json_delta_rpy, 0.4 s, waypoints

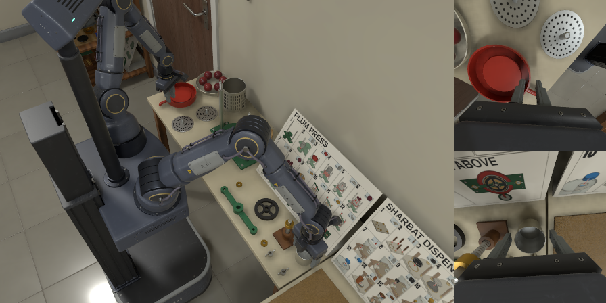R 383 -553 43, 0 0 -100, -1 -100 0, 80. L 338 323 61, 1 0 -100, -89 -46 0, 22. Base. Camera -111 -887 1236, 33 54 -78, 85 -53 -1

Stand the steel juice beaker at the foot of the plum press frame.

{"right": {"position": {"x": 0.6, "y": 0.1, "z": -0.2}, "rotation": {"roll": 0.0, "pitch": 0.0, "yaw": 0.5}, "grip": 0.36}, "left": {"position": {"x": 0.1, "y": -0.2, "z": 0.9}, "rotation": {"roll": -0.3, "pitch": 0.1, "yaw": 0.3}}, "base": {"forward": 0.1, "left": -0.3, "turn_left": 0.0}}
